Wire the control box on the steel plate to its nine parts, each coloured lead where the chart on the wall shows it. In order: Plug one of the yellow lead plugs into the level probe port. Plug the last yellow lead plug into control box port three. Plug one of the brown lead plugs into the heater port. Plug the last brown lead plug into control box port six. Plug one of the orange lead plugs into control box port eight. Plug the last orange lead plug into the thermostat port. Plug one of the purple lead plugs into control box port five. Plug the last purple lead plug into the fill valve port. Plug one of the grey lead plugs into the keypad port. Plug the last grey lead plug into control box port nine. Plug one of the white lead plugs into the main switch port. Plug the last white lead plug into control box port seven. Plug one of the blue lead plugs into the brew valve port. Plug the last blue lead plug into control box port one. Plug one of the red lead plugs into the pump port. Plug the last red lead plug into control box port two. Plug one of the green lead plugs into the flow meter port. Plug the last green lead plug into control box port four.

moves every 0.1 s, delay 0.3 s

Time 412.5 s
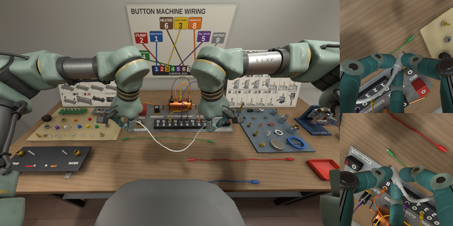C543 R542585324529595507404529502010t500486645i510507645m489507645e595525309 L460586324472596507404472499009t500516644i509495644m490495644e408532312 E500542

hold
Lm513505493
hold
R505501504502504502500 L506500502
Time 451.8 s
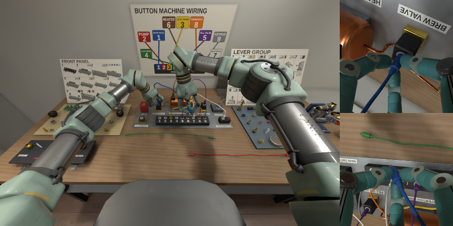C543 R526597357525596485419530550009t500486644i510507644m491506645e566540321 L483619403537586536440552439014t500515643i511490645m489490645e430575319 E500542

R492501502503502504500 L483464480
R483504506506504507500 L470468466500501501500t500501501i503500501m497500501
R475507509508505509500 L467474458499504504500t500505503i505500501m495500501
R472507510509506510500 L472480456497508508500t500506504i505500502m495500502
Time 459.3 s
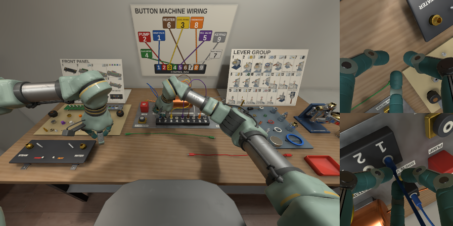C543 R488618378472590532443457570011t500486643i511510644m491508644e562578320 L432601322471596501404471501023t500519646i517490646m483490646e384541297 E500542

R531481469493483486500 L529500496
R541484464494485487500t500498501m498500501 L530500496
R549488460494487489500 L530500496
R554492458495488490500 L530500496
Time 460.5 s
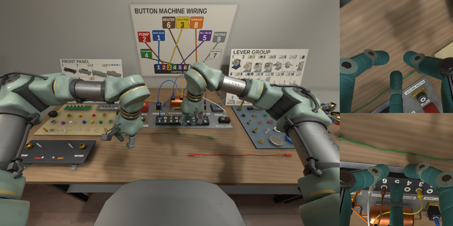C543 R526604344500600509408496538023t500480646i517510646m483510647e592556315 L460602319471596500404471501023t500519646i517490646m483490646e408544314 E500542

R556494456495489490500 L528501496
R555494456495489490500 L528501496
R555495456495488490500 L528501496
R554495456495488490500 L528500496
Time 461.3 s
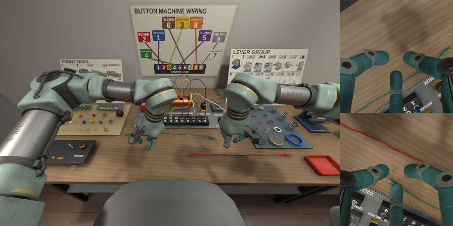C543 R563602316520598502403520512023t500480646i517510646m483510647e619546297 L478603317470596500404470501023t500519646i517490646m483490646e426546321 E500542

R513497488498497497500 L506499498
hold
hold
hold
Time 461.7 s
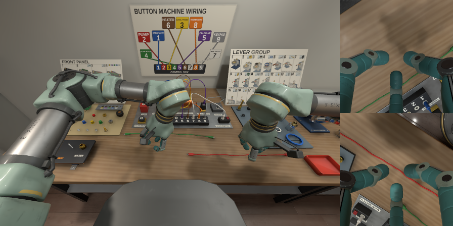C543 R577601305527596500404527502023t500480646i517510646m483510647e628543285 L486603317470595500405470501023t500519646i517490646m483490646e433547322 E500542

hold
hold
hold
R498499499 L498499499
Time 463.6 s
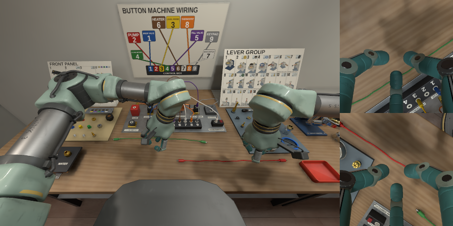C543 R578602303528596499404528500023t500480646i517510646m483510647e626543282 L485603316470595500405470501023t500519646i517490646m483490646e431547320 E500542

hold
hold
hold
hold
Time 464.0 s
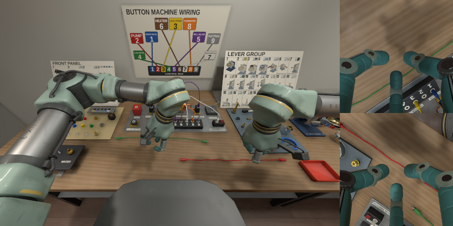C543 R579600304530596500404530500023t500480646i517510646m483510647e630543285 L486603317471596501404471501023t500519646i517490646m483490646e435547323 E500542

hold
R498498499
hold
hold
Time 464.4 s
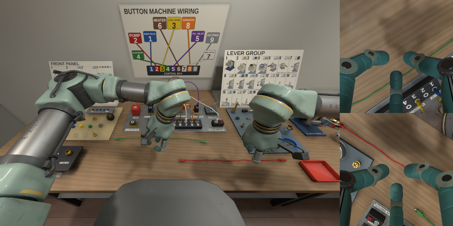C543 R578601304529596500404529501023t500480646i517510646m483510647e628543284 L486603316470596500404470501023t500519646i517490646m483490646e433547322 E500542

L520505499
L539512499500499500500
L557518498
L563520498
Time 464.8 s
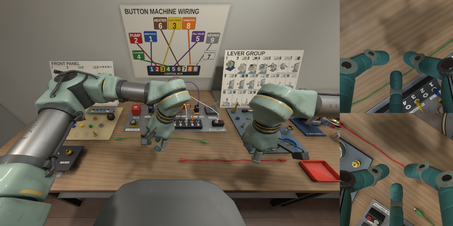C543 R579600304529596500404529501023t500480646i517510646m483510647e628543285 L486603316471596500404471501023t500519646i517490646m483490646e434547322 E500542

R499499499 L564520498500499500500
L564519498
L563519498501499499500
L563519498501499499500
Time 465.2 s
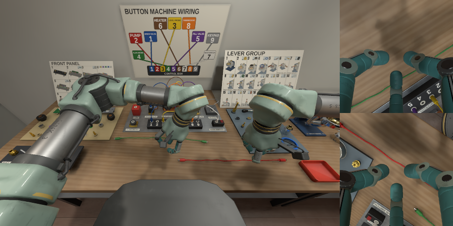C543 R579600304529596500404529501023t500480646i517510646m483510647e628543285 L501608316470595500405470500023t500519646i517490646m483490646e449550323 E500542

L552516498
R499499500 L533510499
L514503499
hold
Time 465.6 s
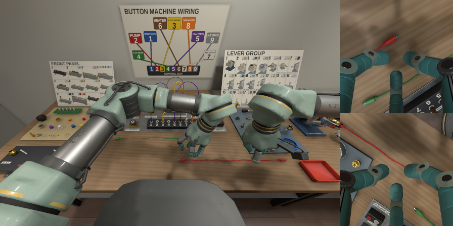C543 R578600304529596500404529501023t500480646i517510646m483510647e628543285 L522615316470595500405470499023t500519646i517490646m483490646e470555320 E500542

hold
hold
hold
hold
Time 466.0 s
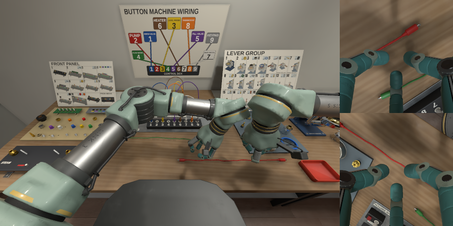C543 R578601304529596500404529501023t500480646i517510646m483510647e627543285 L530618316470595500405470499023t500519646i517490646m483490646e478556318 E500542

R499498498500499500500
R498498499 L499499499
hold
hold
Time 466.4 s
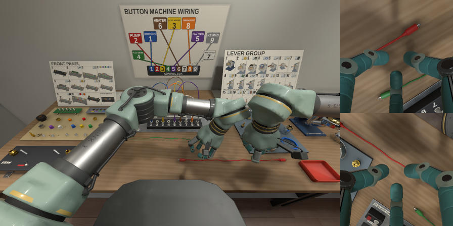C543 R578601304529596500404529501023t500480646i517510646m483510647e628543285 L531617316470596500404470499023t500519646i517490646m483490646e478556318 E500542

R499499499
hold
hold
hold
hold
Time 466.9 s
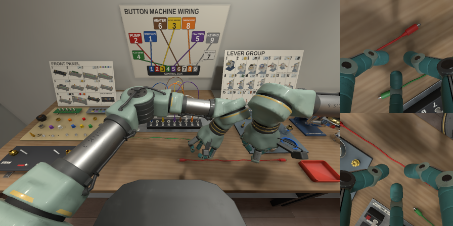C543 R578600304529596500404529500023t500480646i517510646m483510647e628543285 L531618316470596500404470499023t500519646i517490646m483490646e478557318 E500542

hold
hold
hold
R499498499501501500500
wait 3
R499499499500499499500 L479507499
R499499499499499499500 L462513499500501499500
L461514499
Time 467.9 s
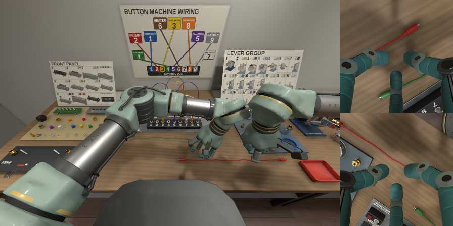C543 R578600304529596500404529501023t500480646i517510646m483510647e628543285 L531618316470596500404470499023t500519646i517490646m483490646e478557318 E500542

L475508499
hold
hold
hold
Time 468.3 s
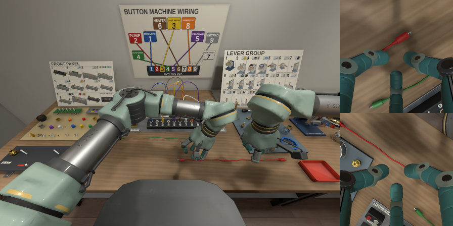C543 R578600304530595500405530500023t500480646i517510646m483510647e627542286 L521621316471596500404471499023t500519646i517490646m483490646e468560321 E500542

hold
L497506498
L495514497
L495522495
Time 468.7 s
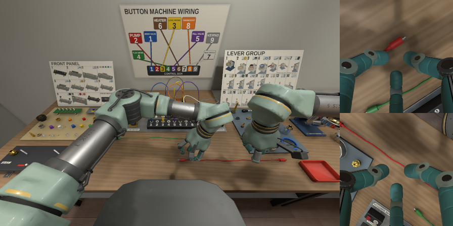C543 R578601304530596500404530500023t500480646i517510646m483510647e627543285 L520622316471596500404471499023t500519646i517490646m483490646e467560321 E500542

L495524495500500501500
L496521496
L497518497
L499513498
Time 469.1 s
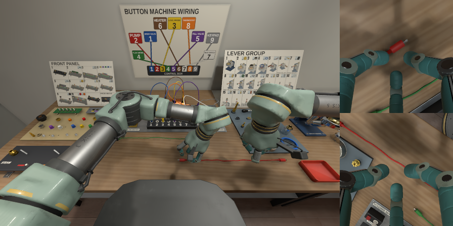C543 R578600304530595500405530500023t500480646i517510646m483510647e628542286 L520625315471596500404471499023t500519646i517490646m483490646e467563321 E500542

L499510498e499513498
L497506499
L494503499
L491503499t500501501
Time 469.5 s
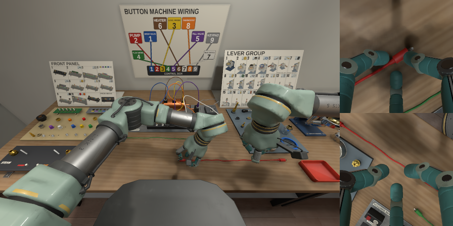C543 R578601304530595500405530500023t500480646i517510646m483510647e627543285 L519632315470595500405470500023t500519646i517490646m483490646e467567320 E500542

L490503499
L491503499
Lt500503501i497502500m503502500
Lt500502501
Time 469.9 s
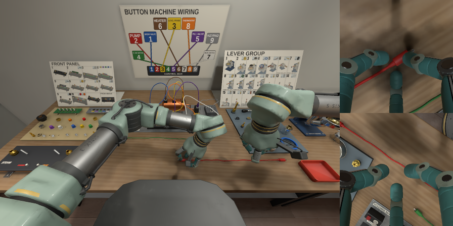C543 R578601304530595500405530500023t500480646i517510646m483510647e627543286 L518633315470595500405470499022t500518645i517490646m483490646e466569320 E500542

L498501499i496502501m503502501
Li496502500m503502500
Lm504502500
Lt500497499i497501499m502501499
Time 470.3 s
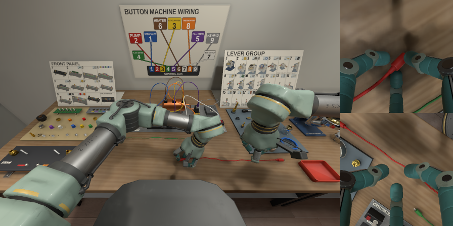C543 R578601304530595500405530500023t500480646i517510646m483510647e628543286 L516634315470595500405470499020t500521646i515492646m485492646e464570321 E500542

L498500499t500494498i495503497m505503497
hold
hold
Lt500495498i495503497m505503497
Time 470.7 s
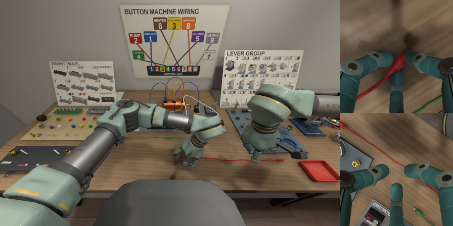C543 R578601304530595500405530500023t500480646i517510646m483510647e628543286 L516634315470595500405470499016t500521646i512494646m488493646e464570321 E500542

L498500499t500494498i494504496m506503497
Lt500493497i493504495m507504496
L498499499t500492497i492505495m508504496
L499496499i491505495m509505495
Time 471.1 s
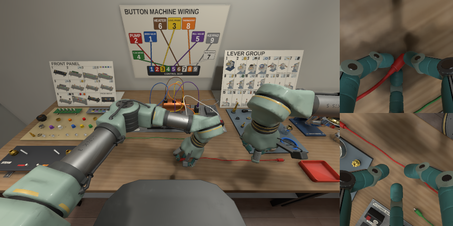C543 R578601304530595500405530500023t500480646i517510646m483510647e628543286 L516634315470595500405470499014t500519646i511494646m489494645e464570321 E500542

L500491499t500491497i490506495m509506495
L504484499t500491496i489507494m510506494
R498500499 L505477499t500491496i488507493m512506493
R495505503 L489470499i488506493m513506493
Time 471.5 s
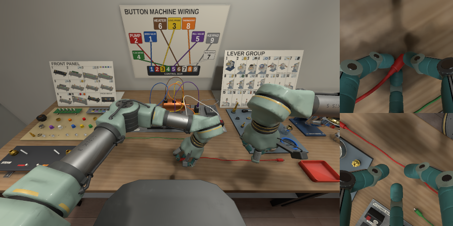C543 R578601304530595500405530500023t500480646i517510646m483510647e628543286 L516634315470595500405470499013t500518646i511494645m489494645e464570321 E500542

R491512507 L468466499m513505493
R488518510 L446471500
R487522512 L435478501i487506493
R487523512 L430487501
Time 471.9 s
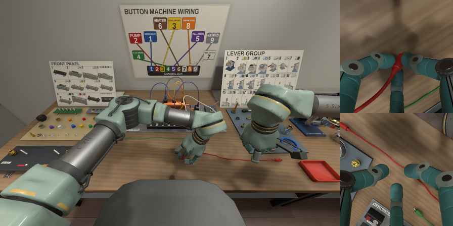C543 R578601305530596500404530500023t500480646i517510646m483510647e627543286 L517628315470595500405470500010t500516645i510495645m490495644e464565321 E500542

R488523512 L430492500499500500500i487505493
R488522512 L430494500
R488522512 L434495500
R488522512 L452496501
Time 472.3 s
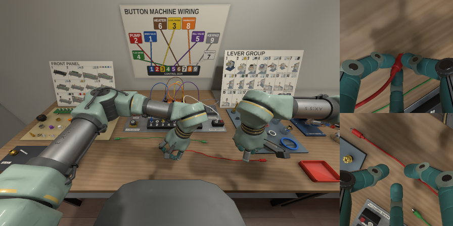C543 R574608308530595499405530500023t500480646i517510646m483510647e624547291 L498620315471596500404471500009t500516645i510495645m490495644e446560323 E500542

R488522511 L474497501m513504493
R490519510 L500497500
R493514507 L516498499
R496508504 L518498499
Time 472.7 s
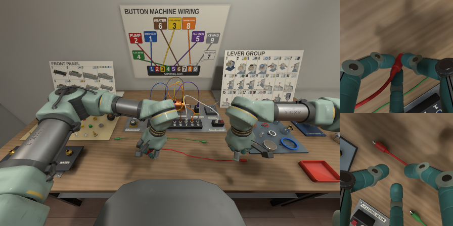C543 R571616313530595499405530500023t500480646i517510646m483510647e621552295 L477619316471596500404471500009t500516645i510495645m490495644e425557321 E500542

hold
hold
L500499499
R498498499 Li486505492m513504493
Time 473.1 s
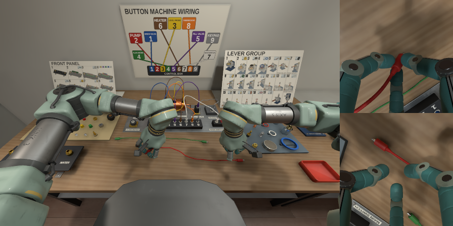C543 R568621316530595499405530500023t500480646i517510646m483510647e618556298 L479618316471596499404471500009t500515645i510495645m490494644e427557321 E500542

hold
hold
R522499499
R542499498 Li486505492
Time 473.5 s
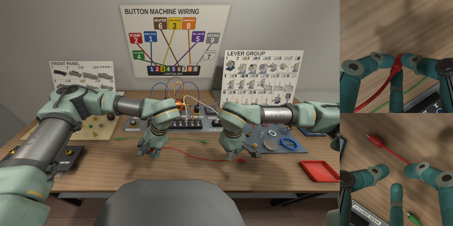C543 R568622316530595500405530500023t500480646i517510646m483510647e618556298 L480618316471596499404471500009t500515645i510495645m490494644e428557321 E500542

R543499498
R527498497501500501500 Li486504492m513503493
hold
hold
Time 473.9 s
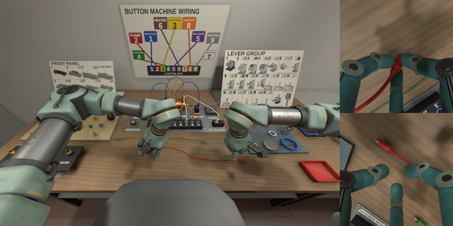C543 R576622316530595500405530500023t500480646i517510646m483510647e622555294 L480618316471596499404471500009t500515645i510495645m490494644e428557321 E500542

Lm514504493
hold
Lt500494497
R500500498
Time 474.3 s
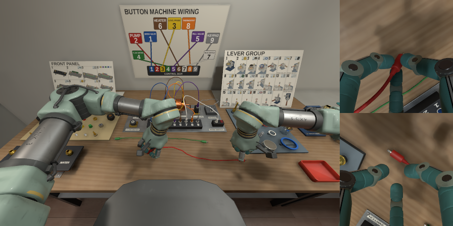C543 R580622316529596500404529500023t500480646i517510646m483510647e627555288 L480618316471596499404471500009t500515645i509494645m490494645e428557322 E500542

R501507498
R502515497500501499500
R503522496
R504524495 Lm515504492
